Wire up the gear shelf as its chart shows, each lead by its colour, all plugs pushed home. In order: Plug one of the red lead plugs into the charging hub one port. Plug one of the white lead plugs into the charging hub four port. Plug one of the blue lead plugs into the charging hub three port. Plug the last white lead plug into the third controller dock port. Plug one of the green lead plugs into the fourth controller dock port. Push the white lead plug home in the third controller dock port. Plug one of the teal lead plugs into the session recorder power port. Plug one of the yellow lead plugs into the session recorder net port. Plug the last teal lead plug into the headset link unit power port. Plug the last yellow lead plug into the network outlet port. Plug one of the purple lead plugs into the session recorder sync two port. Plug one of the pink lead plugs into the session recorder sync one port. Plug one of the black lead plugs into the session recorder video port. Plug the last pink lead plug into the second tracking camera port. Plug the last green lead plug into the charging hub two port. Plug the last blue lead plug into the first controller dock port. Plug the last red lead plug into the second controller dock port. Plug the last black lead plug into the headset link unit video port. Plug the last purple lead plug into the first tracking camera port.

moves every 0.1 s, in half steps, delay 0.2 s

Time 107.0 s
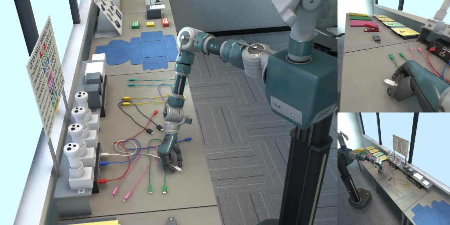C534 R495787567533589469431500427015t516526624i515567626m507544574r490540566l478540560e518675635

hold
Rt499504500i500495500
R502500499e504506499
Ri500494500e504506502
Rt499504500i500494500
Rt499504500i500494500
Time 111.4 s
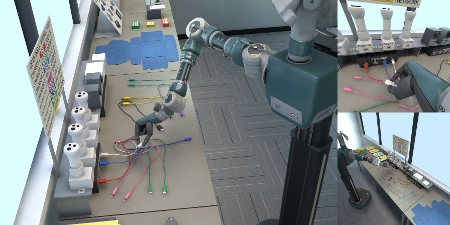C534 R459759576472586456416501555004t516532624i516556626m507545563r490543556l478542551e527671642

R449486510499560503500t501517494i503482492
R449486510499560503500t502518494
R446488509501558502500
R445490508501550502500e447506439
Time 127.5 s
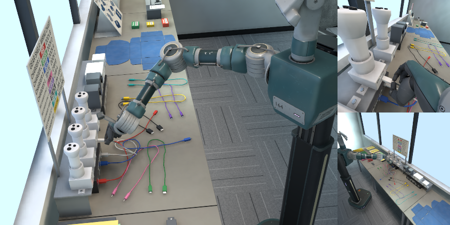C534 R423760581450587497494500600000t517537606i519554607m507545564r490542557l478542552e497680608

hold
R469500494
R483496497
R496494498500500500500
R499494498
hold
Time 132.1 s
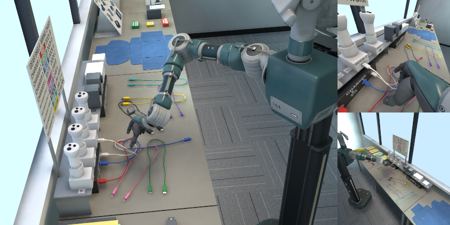C534 R450756578453587488475500597050t515503624i515593626m506543574r490540566l479539560e509679625

R528522452501444497500t500513500i500489500
R527522453500444500500t500510500i500489500
R525522452500444500500t500509500i500488500
R525522452502442499500t500499500i500497500
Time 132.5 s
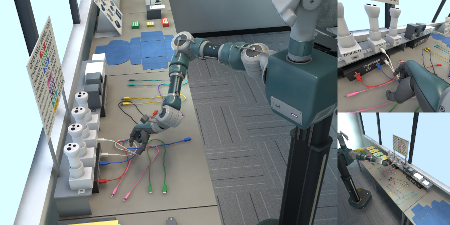C534 R456761567463588471438500579028t515518624i515579626m506543574r490540566l479539560e512679628

R527520453502442499500t501509498i501489498m501500498r500500498l500500498
R527518453502444499500t501501500i500495500m501500500r499500500l500500499
R525518452502444499500t500503500l499500500
R524522450500444500500t500504499i500495499r500501500l500500501e495498496
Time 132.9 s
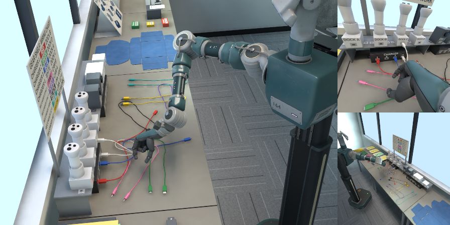C534 R462766556479589459411500546016t515525624i516568625m506543573r490540566l479539559e514679631

R522526454500448500500t500499500i499500500
R518536459500456500500t500500501i500501500
R516542470502466499500
R511538483500480500500r500500501
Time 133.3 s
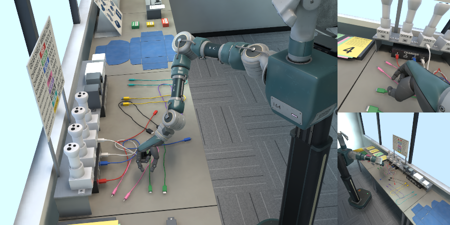C534 R467771546497589455400500508012t515527624i515565625m507543574r490541566l479539560e513679630

R506528494m499500500
R504516499
R502506499500500500500
hold
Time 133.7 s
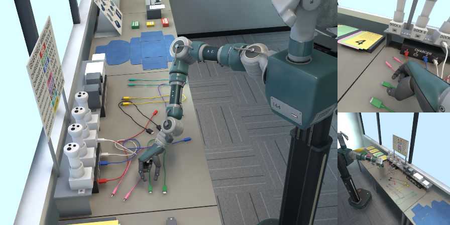C534 R469779543503589455400501495014t515526625i515567625m506543574r490541566l479539560e510683626

hold
hold
R499510496500498500500
R498522489
R498528487
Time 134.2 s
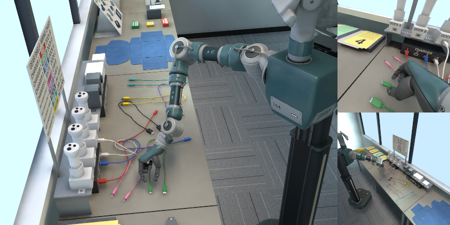C534 R469780543503589455400501495014t515526625i516567625m506543574r490541566l479539560e510683626

R499528488
R503524493
R504516495
R503508498
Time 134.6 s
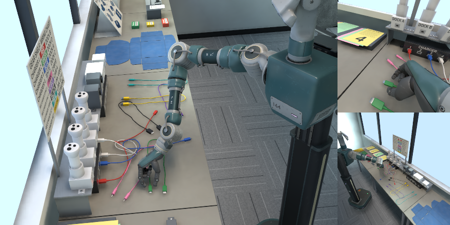C534 R468786541504589455400501494014t515526625i516567625m506543574r490541566l479539560e508687622

hold
Rt499499500
hold
Rt498504500i499498500
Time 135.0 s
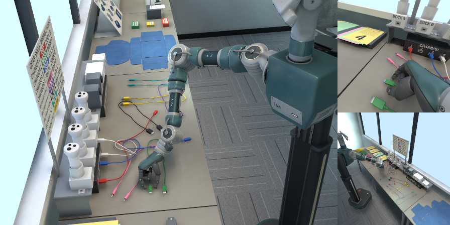C534 R468787541504589455400501494013t516527625i516567625m506543574r490541566l479539560e508688622

R503502498t499505500i500496500
R504500499t499506500
Rt499506499i500495500
Rt499506499i500495500
Rt499506499i500495500
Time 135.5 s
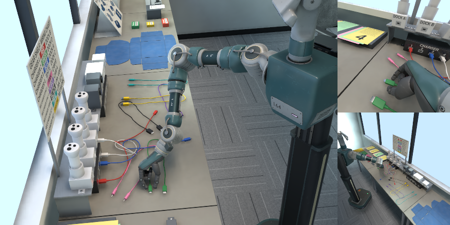C534 R469787540504589455400501494009t516529625i516563625m506543574r490541566l479539560e508688622

Ri501494500
Rt499500500i500498500
R504498499t500506498i501492497m500500499r500500499l500500499
R504490499t501513495i502486494m500500497r500500497l500500497
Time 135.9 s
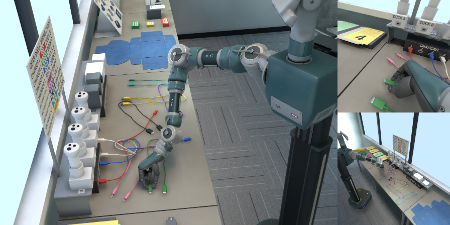C534 R468787540503589455400501494003t516534624i516560626m506543574r490541566l479539560e508688622

R502476499t502516495i503485494l501500497
R502448499t501510497i502492497m500500497r500500497
R503432501t501507498i501494498m500500497r500500497l501501497
R503446501m500500497e508470516
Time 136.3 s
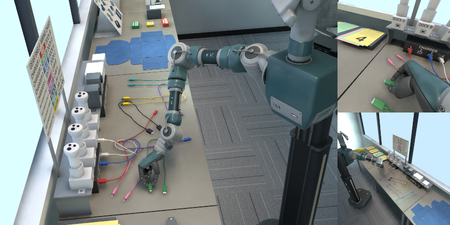C534 R468784540504589455400501494001t516534624i516558625m506543572r490541564l479539557e508687623

R503472498m500500497r500500497
Rm500500497r500500497l500500498
hold
Rm500500497r499501497l500500498
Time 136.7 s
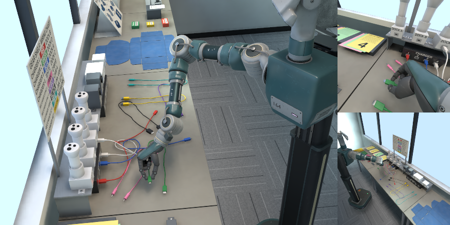C534 R468774540503589455400501494002t516534624i516559625m506544568r491541560l479540554e510681626

hold
R502494503500502500500m500500497l500501499
R500474514500508500500
R497454531498518501500m500501498r500501499l500501499
R492456553498530501500
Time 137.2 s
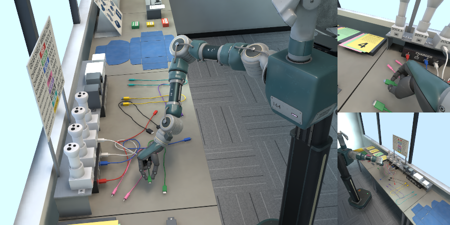C534 R468774541503589455400501494002t516534624i516559625m506544565r490541557l479540552e510681626

R488470568500540500500
R485482575500544500500
R483488576498546501500t501508498i501492498r500501499l500501500
R483490576498546501500i501493498
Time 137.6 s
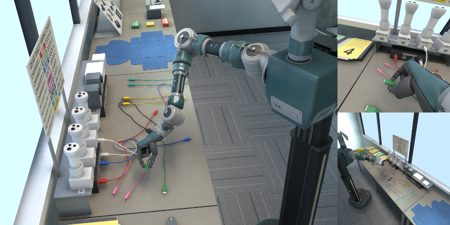C534 R466766551494589455401501515003t516534624i516559625m506545563r490542557l478541551e516676633

R482488577498546501500
R479488577498546501500t500507498
R477488573498546501500
R475486570501546502500
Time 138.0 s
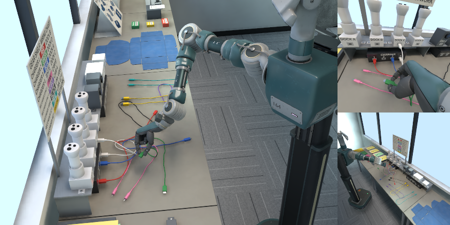C534 R461764568478588458412501548003t516534624i516559625m506545563r490543556l478542551e520673637

R472486569501546502500
R467484565498546501500
R464484565498546501500
R459484561501546502500
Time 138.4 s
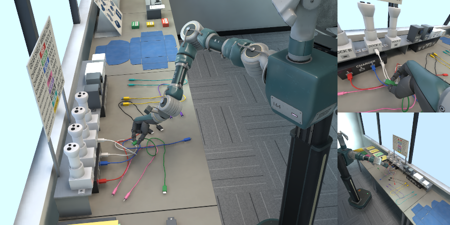C534 R454761584465588468433500574003t516534624i516559625m506545563r490543556l478542551e522672639

R455484559501546502500
R450484555499546503500t500508497i501492497
R449484553501544502500t501507498i501493498
R445488544501538502500t501508497i501492497
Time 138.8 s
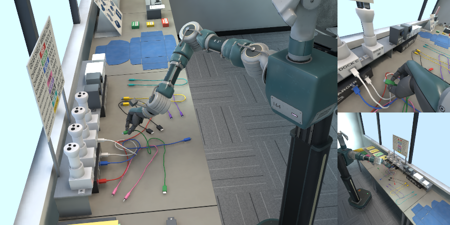C534 R445758598455587482462500593003t516534624i516559625m506545563r490543556l478542551e520673637

R444490535501530502500t500507498i501493498e464512468
R450494522501522502500e466504467
R459494511501512502500e475506473
R476498504500506500500
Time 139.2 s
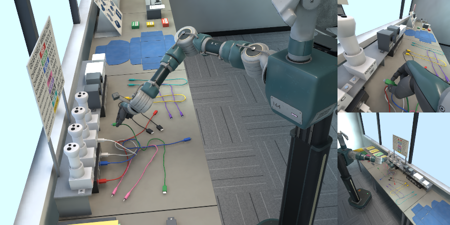C534 R432756608451587495490500599003t516534624i516559625m506545563r490543556l478542551e514675632

R489500502
hold
hold
hold
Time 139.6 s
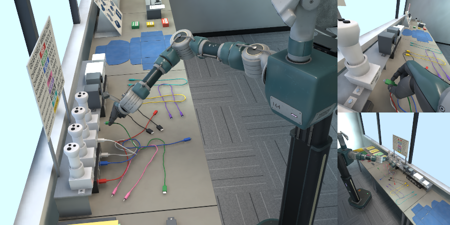C534 R425756610450587498496500600003t516534624i516559625m506545563r490543556l478542551e510676628

R488498493501510497500
R475498488499520496500
R475498488499518496500t500508498i501492497
R487496494t500507498
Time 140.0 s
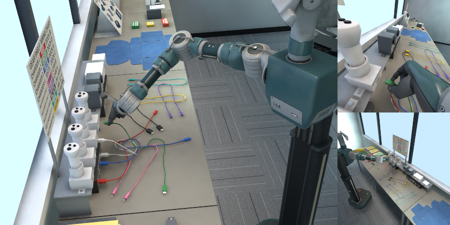C534 R423756610451587501501500600003t516534624i516559625m506545563r490543556l478542551e509677626

R497496499500504500500i501493498
hold
hold
R502498499
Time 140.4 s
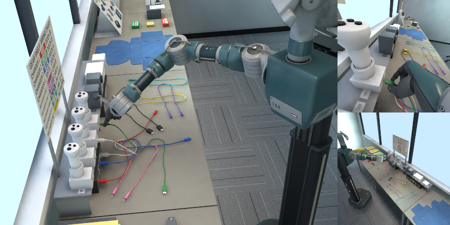C534 R420756608453588504508500600003t516534624i516559625m506545563r490543556l478542551e505678621

hold
hold
R502496499501500502500
hold
R498498497
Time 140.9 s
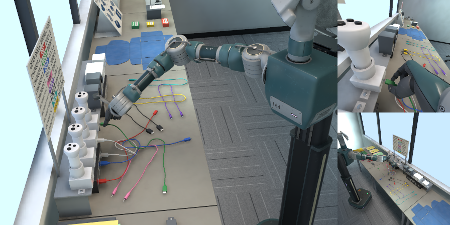C534 R420756608453588504508500600003t516534624i516559625m506545563r490543556l478542551e505679620

R493498497
R493498497498498501500
R495500496t502508498i502491497
R497500499t503509497i502489496
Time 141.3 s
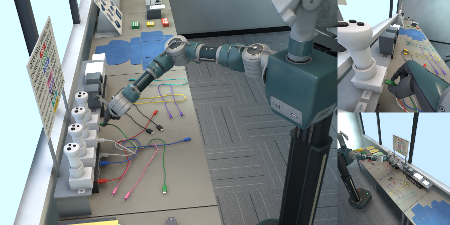C534 R419755608453588504508499600003t515534624i516559625m506545563r490543556l478542551e504679620

Rt503511497i502488496
Rt504513496i502486495
R499498498t504515495i503485494
Rt504517494i503483493
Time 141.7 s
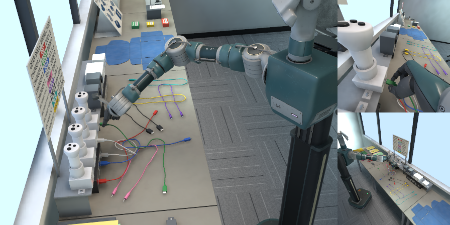C534 R419756608452588503507500600002t514534624i516558625m506545563r490543556l478542551e504679620

hold
R498498497501500502500t505519493i503481492
R496498498501502502500t505520493i504480492
R496498498500504500500t505520492
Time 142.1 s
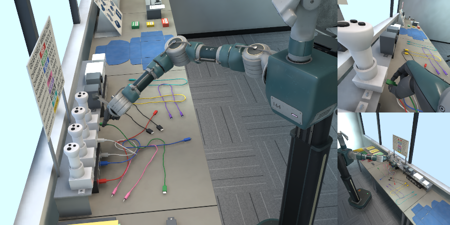C534 R419756608452588503507500600002t515535623i516558625m506545563r490543556l478542551e504679619

R493498497498504501500
R491498494i499478490
R491498494t506517493i498477489
Rt507517494
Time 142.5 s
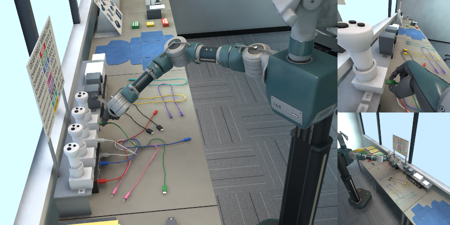C534 R418756609452588505510500599000t514537623i522559626m506545563r490543556l478542551e504679618

R493498493
R494498494t509518493i501478490
hold
R497498495500500500500t510519492i503479491
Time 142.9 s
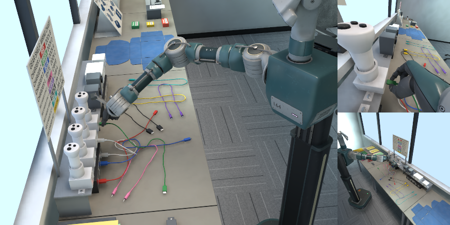C534 R418755608452588505510500599000t513536623i518559625m506545563r490543556l478542551e503680618

hold
hold
R495500496501502502500t505520492
R492500496501506502500
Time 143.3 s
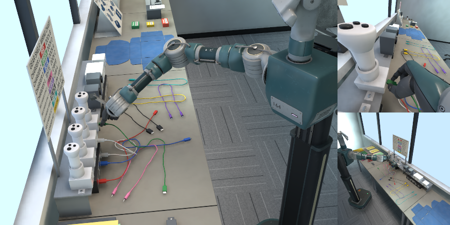C534 R417755608453588505510500599001t517535623i516558625m506545563r490543556l478542551e503680617

R491500497498508501500
R491500497498508501500
R488500496498508501500
R488500496498510501500
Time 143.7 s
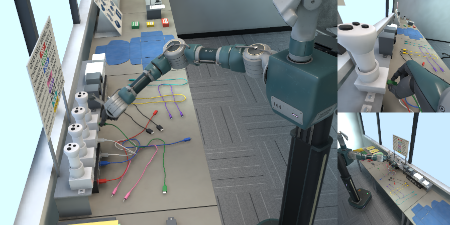C534 R417755608453588507515500599001t515536623i516559625m506545563r490543556l478542551e502680616

R488498496499510503500
R488498496501508502500
R488498496500508500500
R488498496498508501500
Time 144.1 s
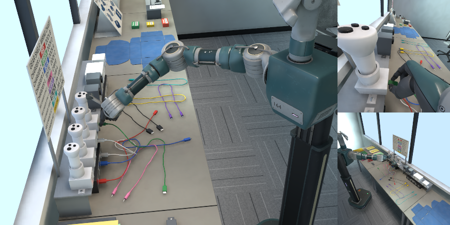C534 R416755608453588511522500598001t514536623i516559625m506545563r490543556l478542551e500681613

Rt509520492i504477490
hold
hold
Rt511519493i502475489
